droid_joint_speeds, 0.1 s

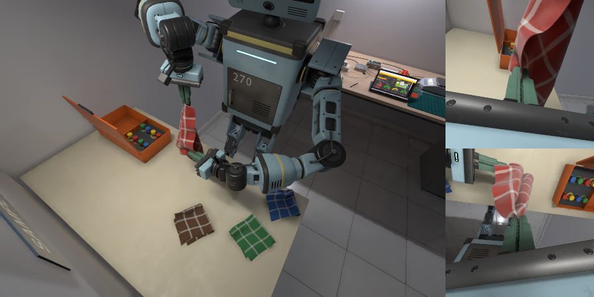R joints 128 19 -102 85 122 -97 41, 427 -85 435, -10 -5 -99, 38 -92 1, 2. L joints 70 28 -78 80 -35 46 -86, 474 -35 237, -11 -97 -22, -99 11 0, 2. Torso joints 518. Base. Camera 850 306 831, -58 -33 -74, -54 84 6

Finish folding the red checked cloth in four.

[-0.07, 0.07, 0.06, 0.06, -0.16, -0.01, -0.46, 0.99, 0.45, 0.25, -0.35, 0.31, -0.34, -0.13, 0.54, 1.00, -0.001, 0.000, 0.000, 0.00]
